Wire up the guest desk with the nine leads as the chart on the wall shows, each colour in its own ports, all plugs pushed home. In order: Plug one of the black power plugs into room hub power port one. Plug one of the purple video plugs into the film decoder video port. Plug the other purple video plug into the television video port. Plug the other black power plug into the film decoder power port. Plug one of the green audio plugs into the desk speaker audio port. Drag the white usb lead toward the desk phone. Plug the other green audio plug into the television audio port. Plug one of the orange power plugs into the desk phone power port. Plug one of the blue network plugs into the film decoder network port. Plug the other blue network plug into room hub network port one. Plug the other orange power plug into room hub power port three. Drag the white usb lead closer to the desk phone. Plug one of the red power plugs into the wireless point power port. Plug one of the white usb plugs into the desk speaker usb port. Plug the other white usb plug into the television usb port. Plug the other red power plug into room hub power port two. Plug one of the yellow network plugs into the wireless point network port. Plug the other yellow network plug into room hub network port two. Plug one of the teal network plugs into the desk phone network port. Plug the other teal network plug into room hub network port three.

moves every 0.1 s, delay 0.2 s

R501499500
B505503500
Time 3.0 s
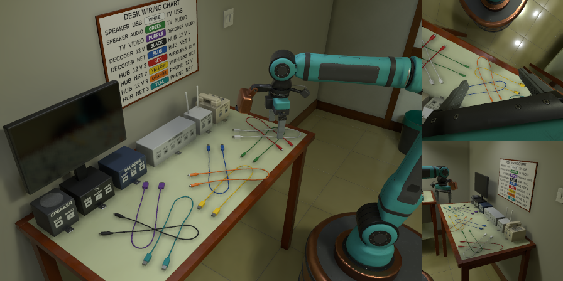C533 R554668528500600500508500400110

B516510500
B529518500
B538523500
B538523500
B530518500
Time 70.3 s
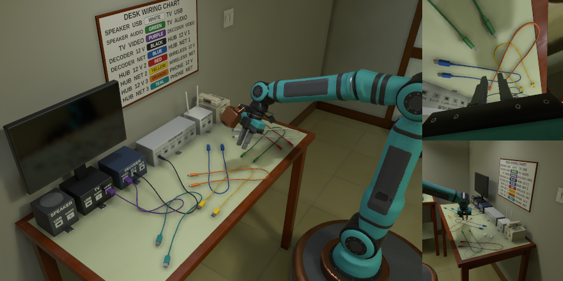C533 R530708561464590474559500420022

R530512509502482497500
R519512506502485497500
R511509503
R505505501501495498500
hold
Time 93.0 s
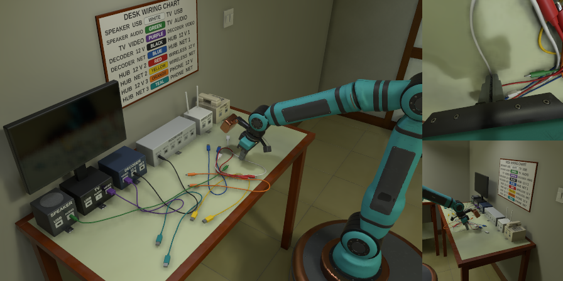C533 R530728569472594520440500420002

R543473511500484500500
R548479516500484500500
R550485522500485500500
R550491526500486500500
R549496529500486500500
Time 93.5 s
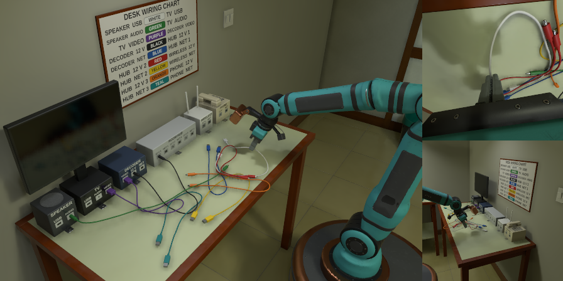C533 R542717572469594515455499411002

R547503532500486500500
R545509534501486499500
R541514534501487499500
R537516531501488499500
R530515526500490499500
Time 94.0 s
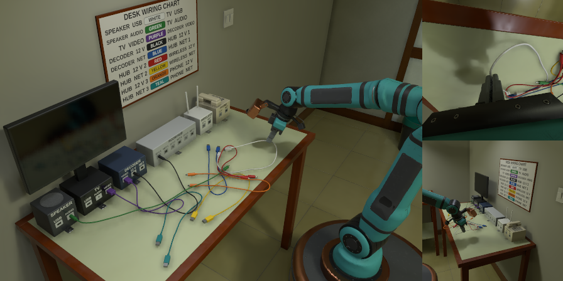C533 R561716584466593509473499404002

R523512520500492499500
R515508514500494500500
R509504508
hold
hold
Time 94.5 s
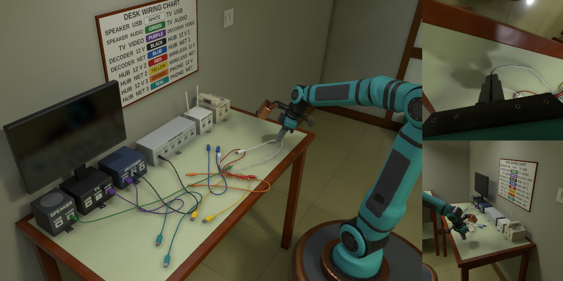C533 R572722594465594504487500401002

hold
hold
hold
hold
hold
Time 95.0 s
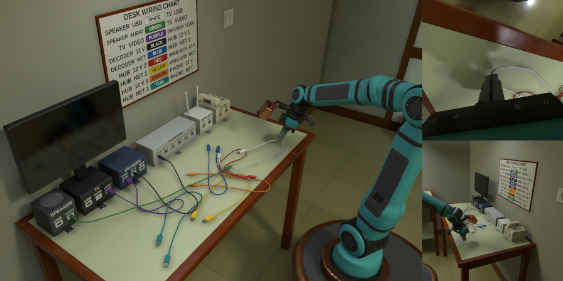C533 R573722595465594504488500401002

hold
hold
hold
hold
hold
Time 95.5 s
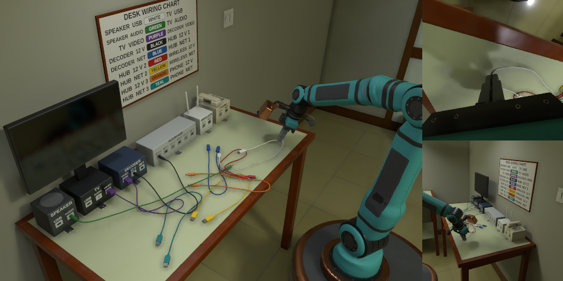C533 R573722595465594504488500401002

hold
hold
hold
hold
hold
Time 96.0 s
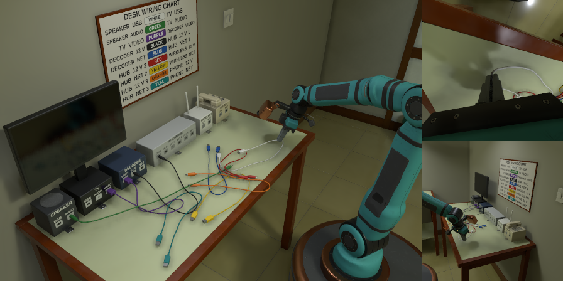C533 R573722595465594504488500401002

hold
hold
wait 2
R506498508500496500500
R511496519500492500500
R518495534500486500500
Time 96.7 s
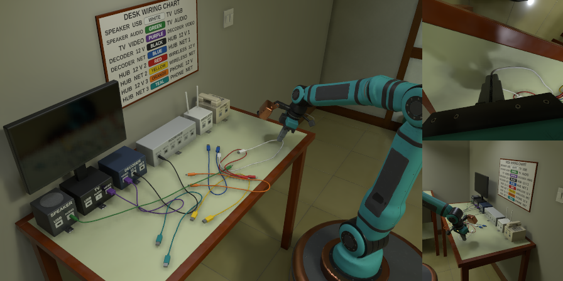C533 R573722595465594504488500401002

R523494545500482500500
R527493553500479499500
R529492557500477499500
R530492559500476499500
R530492558500476500500
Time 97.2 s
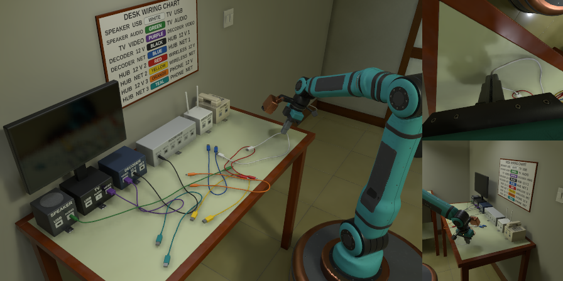C533 R581721611465594496510500401002

R528493554500478500500
R525494548500481500500
R520495538500485500500
R516496528500489500500
R510497517500493500500
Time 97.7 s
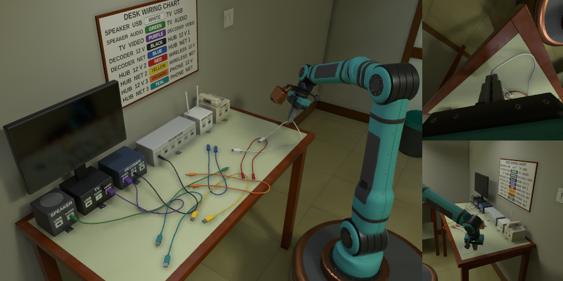C533 R592718633468594486540500408002

hold
hold
hold
R501498499501500500500
hold
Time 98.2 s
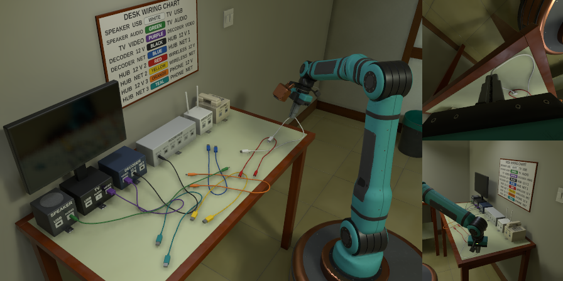C533 R595718639469594483547499412002

hold
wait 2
R498501498500503500500
R495504497500507500500
R491508495500513500500
R488511493500517500500
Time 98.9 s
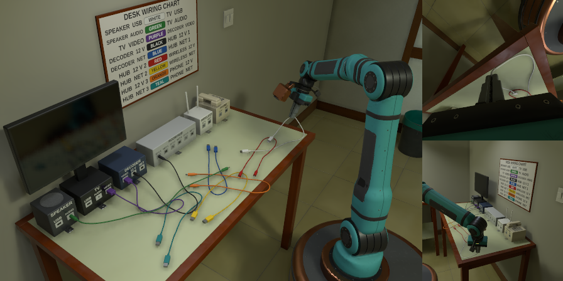C533 R595718638469594484547500412002

R486513492500520500500
R485514491500521500500
R485513492501520501500
R487511493501517501500
R490508494501514501500
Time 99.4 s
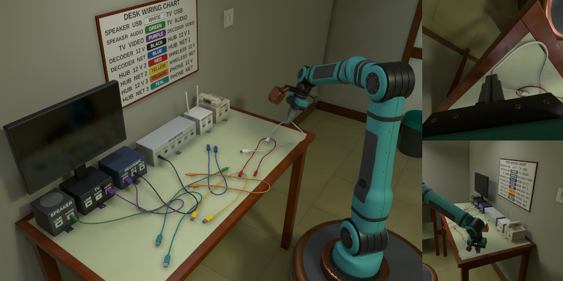C533 R590722636467594490526499403002

R492506495500511500500
R495504496500507500500
R498501498
hold
hold
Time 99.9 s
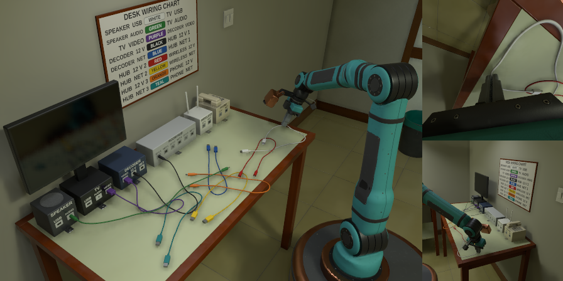C533 R585726634465594497507500400002

hold
hold
hold
R501499499500500500519
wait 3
R500494499500502500500
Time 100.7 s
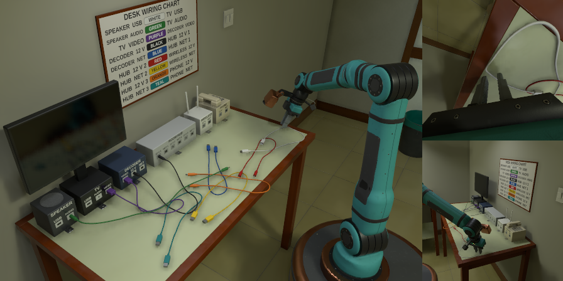C533 R585727634465594498506500400021

R499487498500505500500
R497479495500510500500
R493474490500515501500
R488473484501519501500
R484474479501522501500
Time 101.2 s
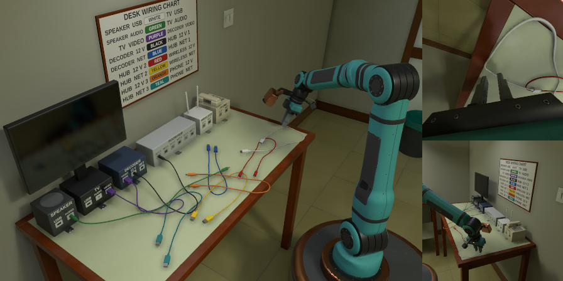C533 R584724634465594499501499400021

R481478476501524500500
R479481474500525500500
R477484473500525501500
R476486471500524501500
R476488470500524501500
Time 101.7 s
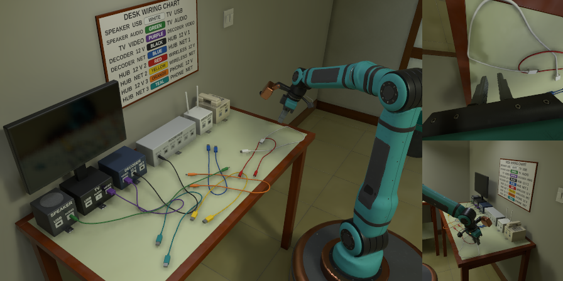C533 R578715626467594510471500404021

R475489469501525501500
R474491469501525501500
R474492468501525501500
R474493468500525501500
R473494467500525501500
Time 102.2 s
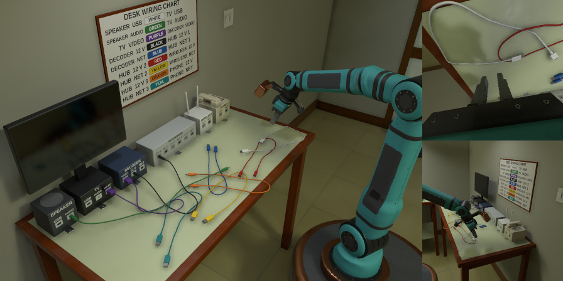C533 R568710614472594521440500420021

R473495467500525500500
R473496467501525500500
R473496467501525500500
R472497466501525501500
R472498466500525501500
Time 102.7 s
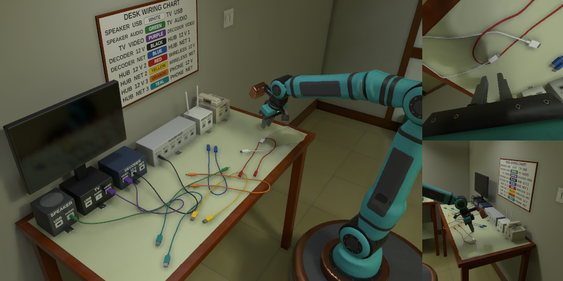C533 R557708602481593530416500445021

R472498466500525501500
R472498467500525501500
R472498467500525500500
R473499467500525500500
R473499467500525500500
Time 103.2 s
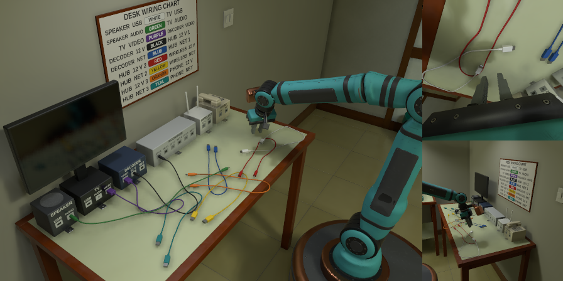C533 R545708588491593536403500477021

R473500467500525500500
R473500467500525500500
R473500468500525500500
R474501469500525500500
R475501469500524500500
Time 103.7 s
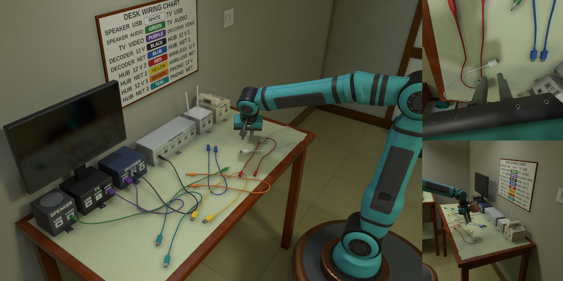C533 R534708575504593537401500512021

R475502470500524500500
R476502470500525500500
R476503471500525500500
R477505472500525500500
R478506473500525500500
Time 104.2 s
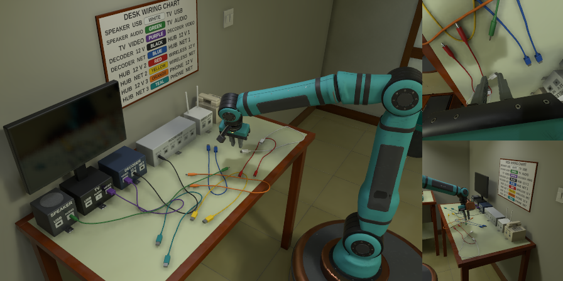C533 R523709563517592534411499545021

R481507476499524499500
R484508480499522500500
R488509485499519500500
R492509490500515500500
R496507494500510500500
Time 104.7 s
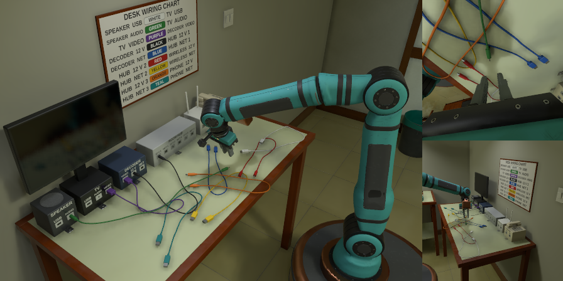C533 R515712553527592527431500572021

hold
hold
R501499499500501500500
R501499499
hold
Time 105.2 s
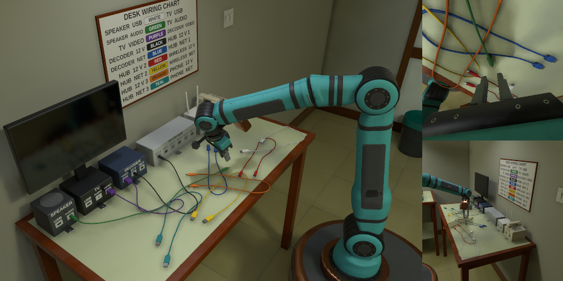C533 R512715550531592523442499581021

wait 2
R501503499502499497500
R501507499504498494500
R500514499507497490500
R500519499510496487500
R500524499510495487500
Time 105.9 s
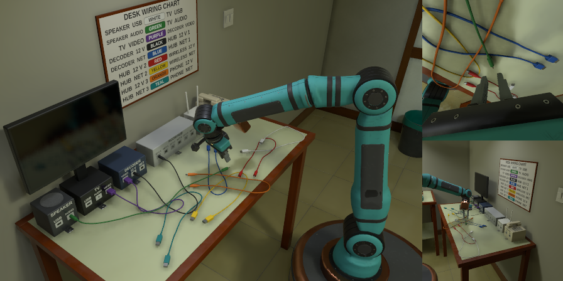C533 R512716550534591525441500581021

R501526499509496488500
R501524499506497492500
R501520499504498495500
R501512499
hold
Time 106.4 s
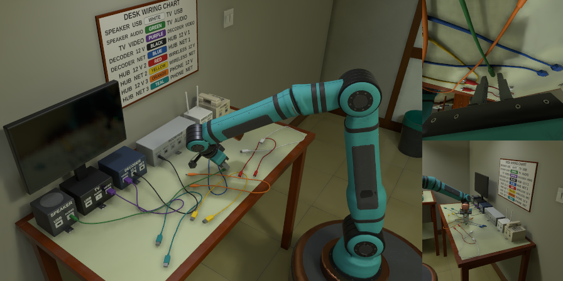C533 R512726550546581537437500578021

hold
hold
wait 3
R501499499500500500478
hold
hold
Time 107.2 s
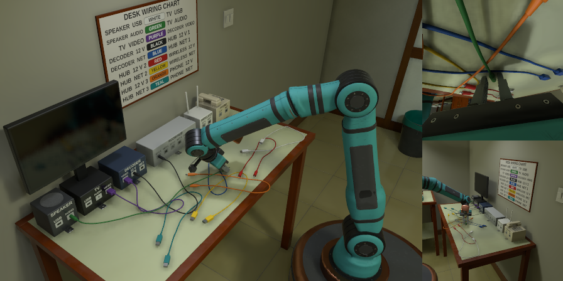C533 R512728550547580538436500577021

hold
R497495498500499500500
R491487494501495500500
R484476488501490500500
R477464481501485500500
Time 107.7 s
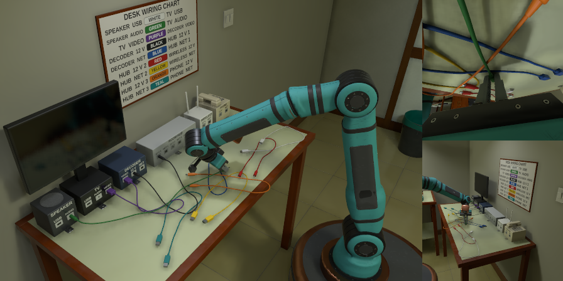C533 R512728550547580539436500577010

R473455475501482500500
R471447469501479500500
R474444463501477500500
R479442458501476500500
R484444453501476500500
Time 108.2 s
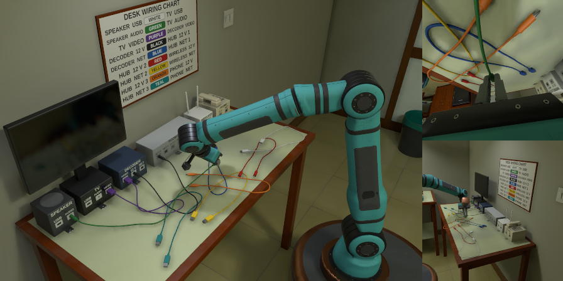C533 R502712541537579549420500561010

R486447449501476500500
R482454445500475500500
R473463443500475500500
R462474444501475500500
R452484446501476500500
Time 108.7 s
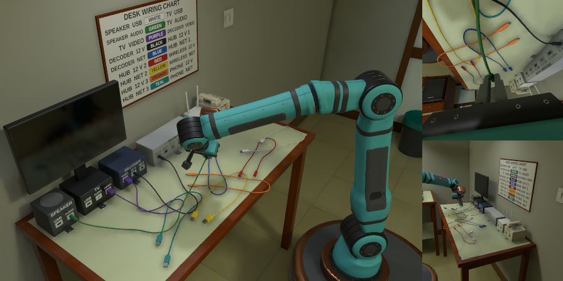C533 R494692522519578560405500530010

R445493449501476500500
R440499452500477500500
R437505455500478500500
R435508457500479501500
R434512460501479501500
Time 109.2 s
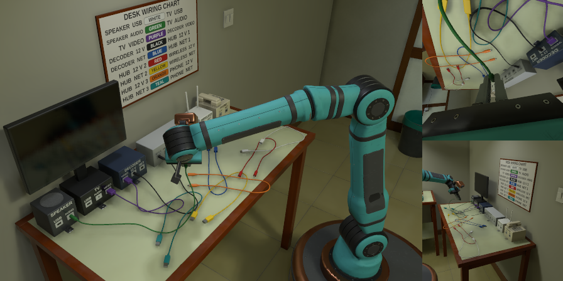C533 R474687501499577564400501498010

R433515462501478501500
R432520468501477501500
R431526473500475502500
R432532483500474502500
R435539494500474502500
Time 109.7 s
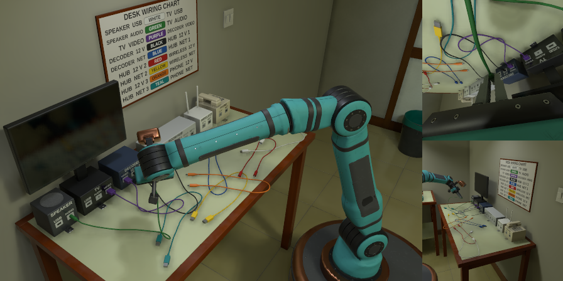C533 R447692485480576562405501468010

R438543506500474502500
R440545516500474502500
R444542522500475502500
R449537527500477502500
R457530526500480502500
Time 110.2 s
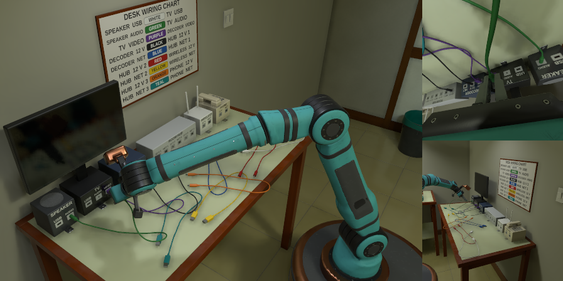C533 R421708484459576551422501437010

R466523524500485501500
R477515518500489501500
R487508512
hold
hold
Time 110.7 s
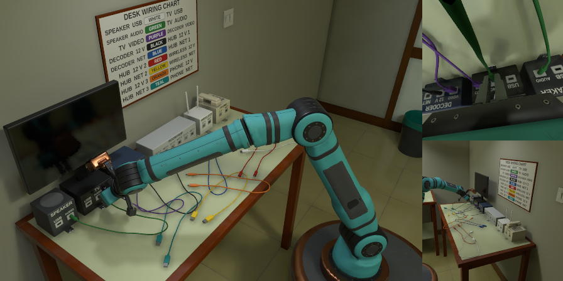C533 R406719492448575540439500421010

hold
hold
R501499500
hold
hold
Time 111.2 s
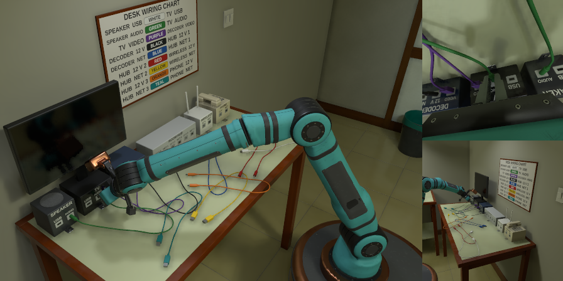C533 R405719493447575539440500420010

R500498501
R498498502
R496498503
R495499504
R494499504
R494499505
R494499505
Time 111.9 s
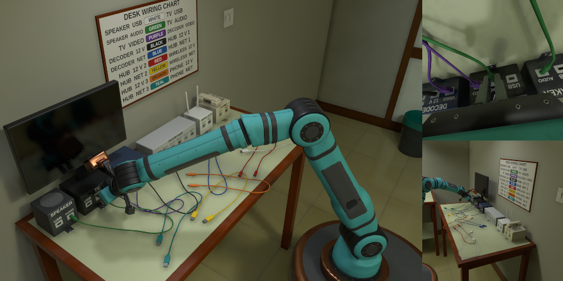C533 R404719494447575539440500420010

R495499505
R495498505
R494498505
R493498505
R493498505
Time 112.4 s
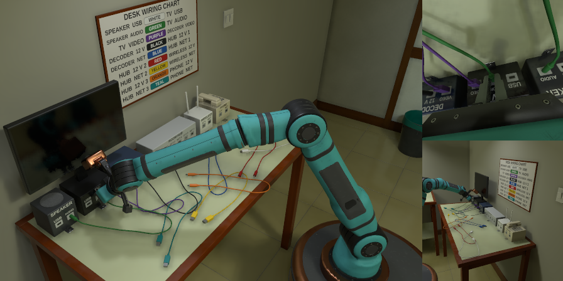C533 R402719496447575539440500420010

R493498506
R493498506
R494498505
R497498502
R500498500
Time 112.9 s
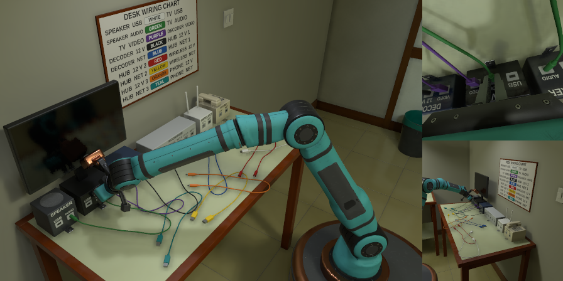C533 R400719497448576539440500420010

R501498500
hold
hold
R501498500500500500500
hold
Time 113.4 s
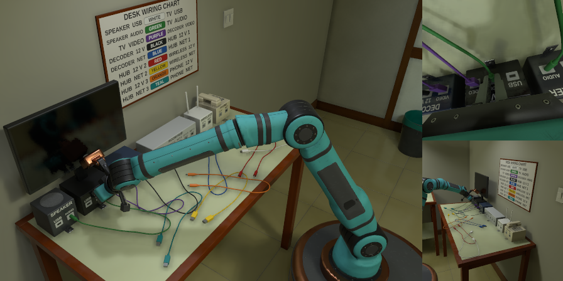C533 R400719497447575539440500420010

hold
hold
R501498500500500500512
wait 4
R504492500499498500500
R509483499498495498500
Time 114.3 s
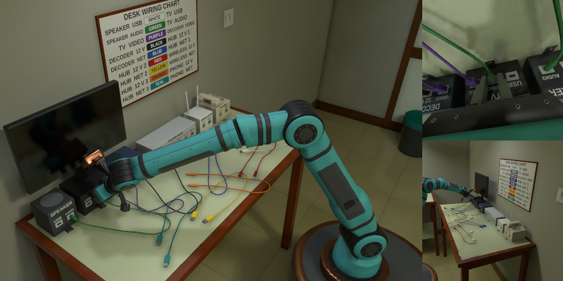C533 R400719497447575539440500420022

R520473503497491496500
R533468508496488495500
R546470517496486494500
R556474524496486494500
R562481531497487493500
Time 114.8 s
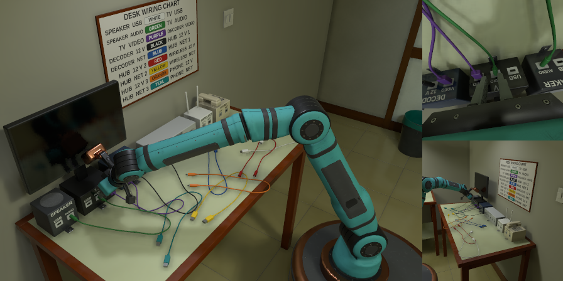C533 R405713498447578533447500415022

R564488535497489494500
R565493537497490494500
R565496538498491495500
R564498539498492495500
R564500540498492495500
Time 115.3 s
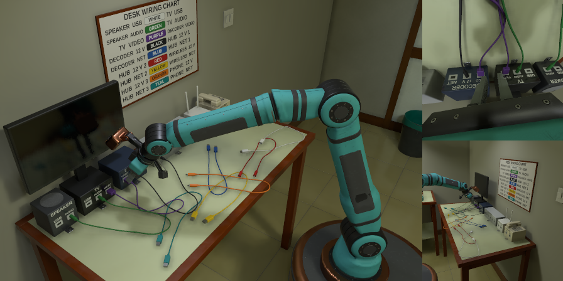C533 R428706510449584521462500407022

R564502540498491494500
R564504540499491494500
R564506540499490494500
R564508540499489493500
R559511537499487492500
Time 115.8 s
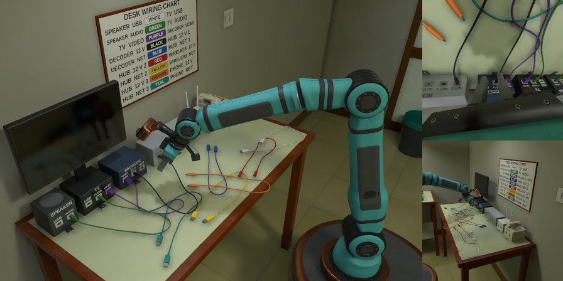C533 R454707526453587512474500403022

R551515531499486491500
R537516522499486491500
R524516514499488492500
R513510507500492495500
R506505502500495497500
